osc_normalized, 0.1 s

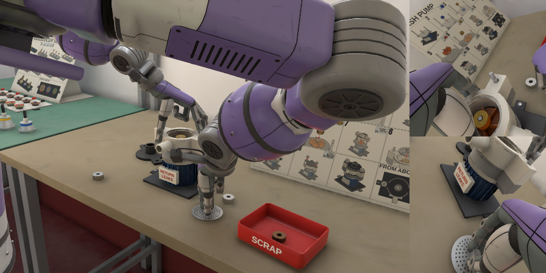R 390 -139 18, 0 0 -100, 77 64 -1, 6, tips 15 35 124, 24 56 125, 6 57 126, -10 40 63. L 471 0 126, -1 -9 -100, -76 65 -5, 91, tips 15 8 124, 23 -98 127, 5 -98 127, -10 -43 56. Base. Camera -167 -525 416, 77 55 -33, 59 -81 3

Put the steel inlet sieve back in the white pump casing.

[0.001, 0.003, 0.067, 0.000, 0.000, -0.014, 1.00, 0.000, 0.000, 0.000, 0.000, 0.000, 0.000, 0.000, 0.000, 0.000, 0.000, 0.000, -0.006, 0.003, 0.007, 0.054, 0.016, 0.001, 0.000, -0.88, 0.000, 0.000, 0.000, 0.000, 0.000, 0.000, 0.000, 0.000, 0.000, 0.000, 0.000, 0.000, 0.000, 0.000, 0.000]
